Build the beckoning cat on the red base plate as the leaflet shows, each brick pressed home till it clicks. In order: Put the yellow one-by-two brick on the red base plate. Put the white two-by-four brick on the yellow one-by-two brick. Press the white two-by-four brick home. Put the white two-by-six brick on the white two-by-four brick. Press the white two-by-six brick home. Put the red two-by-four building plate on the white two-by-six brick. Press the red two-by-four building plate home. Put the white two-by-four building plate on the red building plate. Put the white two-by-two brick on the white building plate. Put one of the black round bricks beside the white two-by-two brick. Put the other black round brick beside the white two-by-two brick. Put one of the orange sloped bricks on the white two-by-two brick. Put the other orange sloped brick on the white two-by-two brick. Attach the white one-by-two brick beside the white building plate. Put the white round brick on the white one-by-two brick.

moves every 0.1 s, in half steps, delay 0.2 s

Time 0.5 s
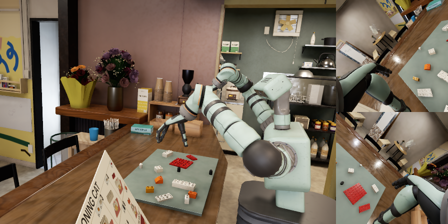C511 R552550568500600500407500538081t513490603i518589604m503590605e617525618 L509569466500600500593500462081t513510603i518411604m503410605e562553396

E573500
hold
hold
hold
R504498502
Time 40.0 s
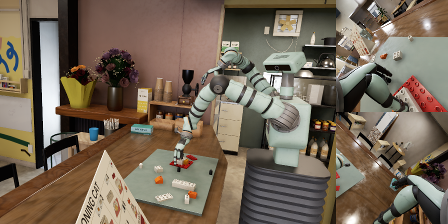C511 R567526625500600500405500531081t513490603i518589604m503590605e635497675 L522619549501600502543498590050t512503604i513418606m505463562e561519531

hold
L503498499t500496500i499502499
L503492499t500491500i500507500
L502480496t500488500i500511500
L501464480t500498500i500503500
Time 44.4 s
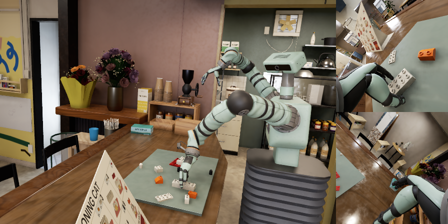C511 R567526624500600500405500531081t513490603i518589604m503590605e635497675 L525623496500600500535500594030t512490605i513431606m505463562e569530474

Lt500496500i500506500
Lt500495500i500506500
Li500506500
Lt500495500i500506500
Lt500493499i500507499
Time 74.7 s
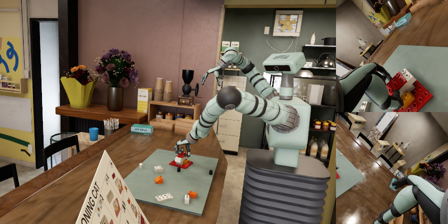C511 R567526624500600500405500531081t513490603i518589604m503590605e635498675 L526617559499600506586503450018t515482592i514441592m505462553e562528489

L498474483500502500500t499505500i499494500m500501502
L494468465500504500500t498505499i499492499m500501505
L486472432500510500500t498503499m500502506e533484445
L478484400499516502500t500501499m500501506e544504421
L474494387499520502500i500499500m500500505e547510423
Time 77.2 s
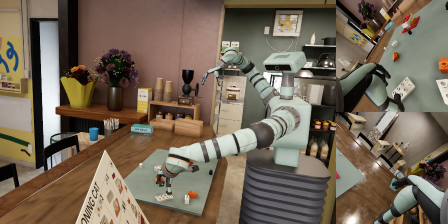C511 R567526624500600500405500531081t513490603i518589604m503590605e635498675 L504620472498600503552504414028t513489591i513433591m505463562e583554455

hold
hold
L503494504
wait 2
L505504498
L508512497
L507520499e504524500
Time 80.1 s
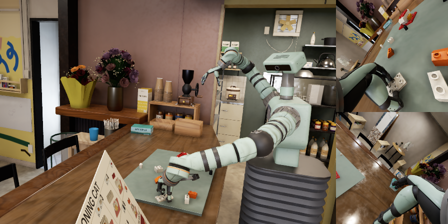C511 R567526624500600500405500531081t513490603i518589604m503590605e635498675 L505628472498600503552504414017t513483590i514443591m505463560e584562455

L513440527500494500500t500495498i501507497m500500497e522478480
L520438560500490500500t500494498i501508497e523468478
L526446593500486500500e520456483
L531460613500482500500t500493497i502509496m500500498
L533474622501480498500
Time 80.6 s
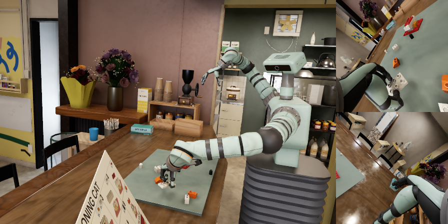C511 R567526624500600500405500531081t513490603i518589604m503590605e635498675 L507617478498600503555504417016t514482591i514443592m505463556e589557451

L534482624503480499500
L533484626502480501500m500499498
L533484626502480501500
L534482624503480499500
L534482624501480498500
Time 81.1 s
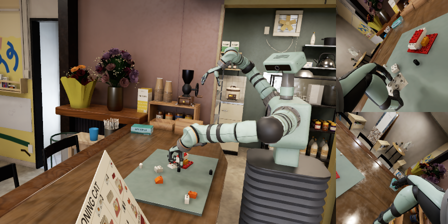C511 R567526624500600500405500531081t513490603i518589604m503590605e635498675 L516610514497600502571503430016t514482591i515442592m505462554e588548451

L532482623500480500500
L530484622502480501500
L530490615502480501500
L523502589502486501500
L516510560502490501500
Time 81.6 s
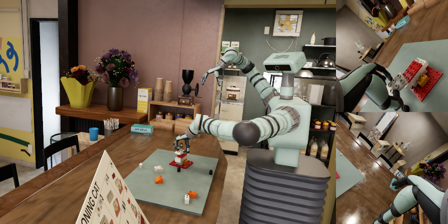C511 R567526624500600500405500531081t513490603i518589604m503590605e635498675 L524607548497600502583503444017t514482591i515442592m505462553e574556463

L512516529
L505518507
L503514499
L503508499
hold
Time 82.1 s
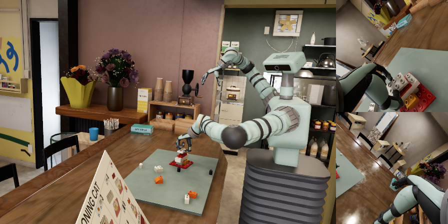C511 R567526625500600500405500531081t513490603i518589604m503590605e635498675 L526610559497600502586504449017t514482591i515442592m505462553e567563474

L502500501
hold
hold
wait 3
L501498498
hold
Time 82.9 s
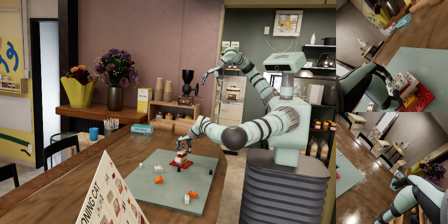C511 R567526624500600500405500531081t513490603i518589604m503590605e635498675 L526612559497600502586504449017t514482591i515442592m505462553e567564474

L503498499
hold
hold
L500496500505496496500
L500496500510492494500
L500498500
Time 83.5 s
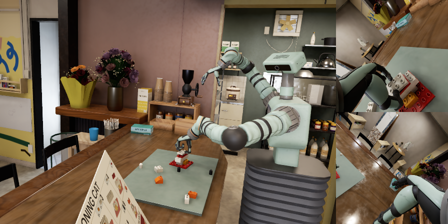C511 R567526624500600500405500531081t513490603i518589604m503590605e635498675 L526612559497600503586504449017t514482591i515442592m505462553e567564474

L502500501503498499500
L502502501
L503502499
L503502499
L502502501
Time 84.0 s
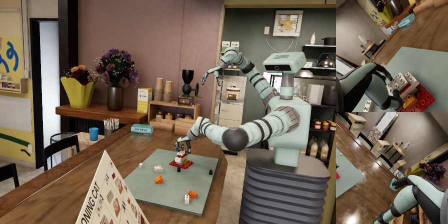C511 R567526624500600500405500531081t513490603i518589604m503590605e635498675 L526613559500600507588504453017t514482591i515442592m505462553e568565473

hold
L503500499
hold
hold
L502506501t500488495i501515493
L502512501t501481492i503520489
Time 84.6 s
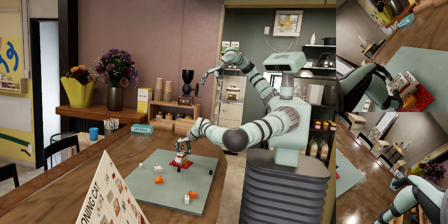C511 R567526625500600500405500531081t513490603i518589604m503590605e635498675 L526614559500600507588504453017t514481591i515442592m505462553e568565473

L503518499i504521488
L501524498i504521489
L501526498t502480492
L501526498
hold
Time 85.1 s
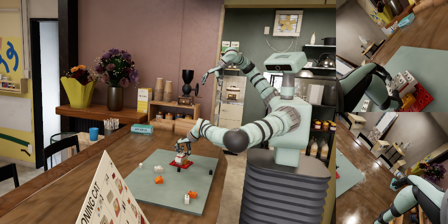C511 R568526625500600500405500531081t513490603i518589604m503590605e635498675 L526615559499600507588504453017t513481590i514442592m505462553e568566473

hold
L502514501
L504506500
L504502500
L504500500
L504500500
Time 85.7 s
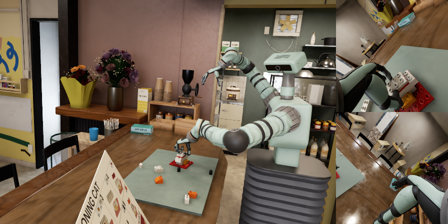C511 R567526625500600500405500531081t513490603i518589604m503590605e635498675 L526615559499600507588504453017t514481591i516442591m505462553e568566473

hold
hold
hold
Lt501482493i501517492
Lt502483495i501514497
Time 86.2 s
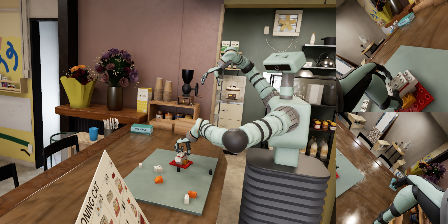C511 R567526625500600500405500531081t513490603i518589604m503590605e635498675 L526615559500600507588504453017t514482591i516443591m505462553e568566473

Lt503493507i498500510m500501502
Lt501510513i498480514m500500505
Lt498522511i497469510m500501508
L499502502t499526505m500501507
Lt499520500
Li500496499m500500502
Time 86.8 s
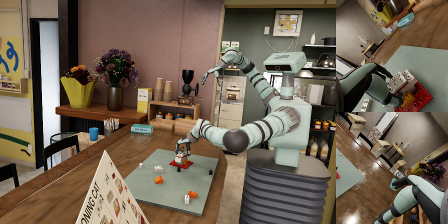C511 R567526624500600500405500531081t513490603i518589604m503590605e635498675 L526616559500600507588504453034t514490604i513424606m505463558e568566473

hold
Lt500502500
L503496499t500495501i500503501
L500488500497500496500t500489501i500508502
L498478499497500494500t500488501i500511501
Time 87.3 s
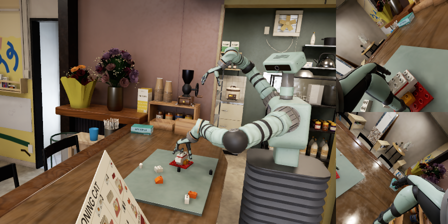C511 R567526624500600500405500531081t513490603i518589604m503590605e635498675 L526616559500600507588504453060t513510604i512411604m505463562e568566473

L499460497497502496500t500490500i500512500
L495446493498506499500t500493500i500510500
L476452476498516499500i500504500
L455466456497528501500t499498498i500505500
L433486438496542503500t499504500i500501500
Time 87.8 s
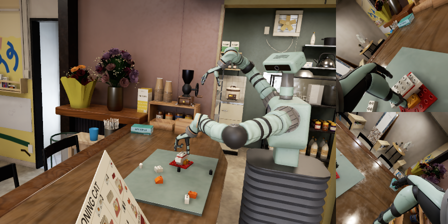C511 R567526625500600500405500531081t513490603i518589604m503590605e635498675 L525608558503600505587500451038t513495606i512426605m505463562e567561473

L419504423496554503500t500493500i501511499m500500499
L413514420497556505500t500499500i500502500m499500500
L420522428499552506500
L442526447497538505500t500498499m500500501
L468528467498524504500
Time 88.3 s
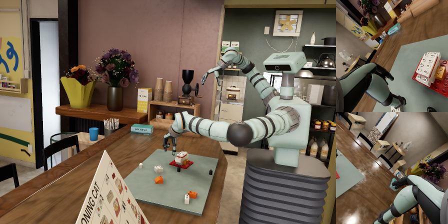C511 R567526624500600500405500531081t513490603i518589604m503590605e635498675 L509605542503600501565499424032t512493605i513434605m505463562e570559469

L488524485498512504500t500498500
L501518498
L504510502
L504506502
hold
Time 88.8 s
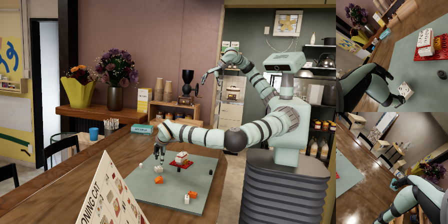C511 R567526624500600500405500531081t513490603i518589604m503590605e635498675 L497613532500600500543500410030t513490604i513432605m505463563e568565473

hold
hold
hold
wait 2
L504506502500498500500
L504516502
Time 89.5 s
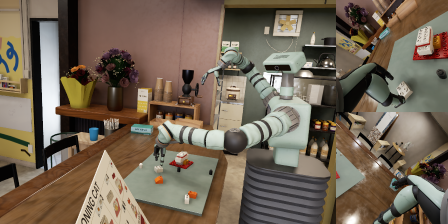C511 R567526624500600500405500531081t513490603i518589604m503590605e635498675 L497615532500600500543500410030t513490605i513432605m505463563e568566474

L502522501500498500500
L502524501500498500500
L504520502500498500500
L504516502
L504510502
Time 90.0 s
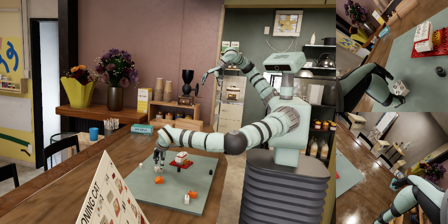C511 R567526624500600500405500531081t513490603i518589604m503590605e635498675 L497620532500600500545500411030t513490605i513432605m505463563e568569474

L502504501
hold
hold
hold
Lt500495500i500505500
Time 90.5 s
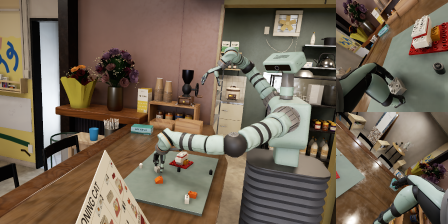C511 R567526624500600500405500531081t513490603i518589604m503590605e635498675 L497623532500600500545500411030t513490605i513432605m505463563e568570475

L504498502
Li500505500
Lt500496500i500505500
Lt500496500i500505500
Lt500496500i500505500
Lt500495500i500506500
L503494499t500495500i500506500
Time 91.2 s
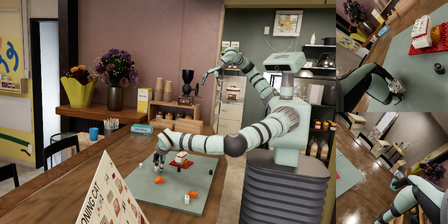C511 R567526624500600500405500531081t513490603i518589604m503590605e635498675 L497623532500600500545500411020t513484605i513439605m505463563e568570475

L503488499t500493498i501507498m500500499
L504480502t502480494i503520493m500500497
L508460506500498500500t503469488i505530486
L518440514500492500500t503466486i505531485m500500497
L538432531500480500500t503466486i505532485m500500497
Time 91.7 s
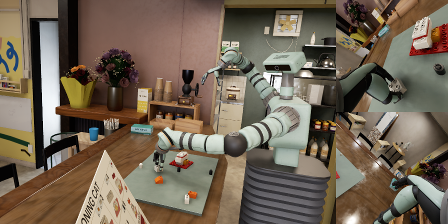C511 R567526624500600500405500531081t513490603i518589604m503590605e635498675 L497621532500600500545500411016t513482604i513443605m505463562e568570474

L557434550500468500500
L574446566500458500500t505467486i505533484m500500497
L585458574500454500500
L586470577501452498500
L578478571501454498500m500500498
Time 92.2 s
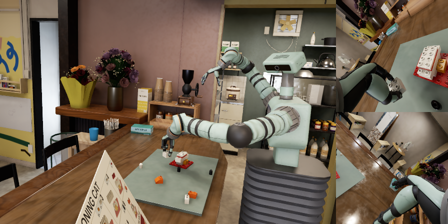C511 R567526624500600500405500531081t513490603i518589604m503590605e635498675 L506607540500600500561500421014t512480604i514443605m505463558e570558469

L558492553503466499500
L537506533503478499500
L521514516m500499498
L509514505
L503512499
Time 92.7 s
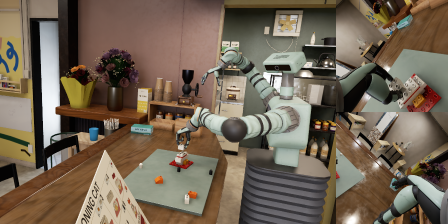C511 R567526625500600500405500531081t513490603i518589604m503590605e635498675 L526603558499600500587501450015t514480604i512443605m505463554e566556474

L501506498
L502502501
L502500501
hold
hold
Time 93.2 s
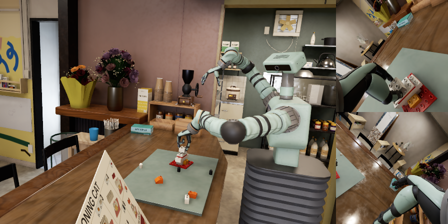C511 R567526624500600500405500531081t513490603i518589604m503590605e635498675 L527606559500600500587500451015t514480604i512443605m505462553e566558475

L502500501500504500500
L502500501500506500500
L502500501
L502502501500502500500
L502502501t502467486
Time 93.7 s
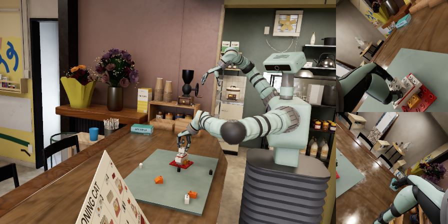C511 R567526624500600500405500531081t513490603i518589604m503590605e635498675 L526607559500600500586500449015t514480604i512443605m505462553e566558475

L502502501
hold
L501500498
L503500499
L504498500
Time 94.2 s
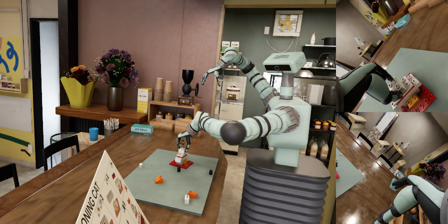C511 R567526624500600500405500531081t513490603i518589604m503590605e635498675 L526608559500600500585500448015t513480604i512443605m505462553e566559475

hold
L502500501
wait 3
L502504501
L502510501
L503514499
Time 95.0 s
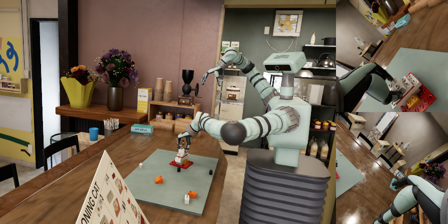C511 R567526624500600500405500531081t513490603i518589604m503590605e635498675 L526608559500600500586500448015t513480604i512443605m505462553e566559475

L501516498
L500516500
L502516501
hold
hold
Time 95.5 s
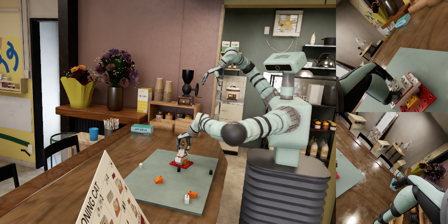C511 R567526625500600500405500531081t513490603i518589604m503590605e635498675 L526610559500600501586501448015t512481604i512443605m505462553e566560475

L501508498
L503500499
hold
hold
L503500499
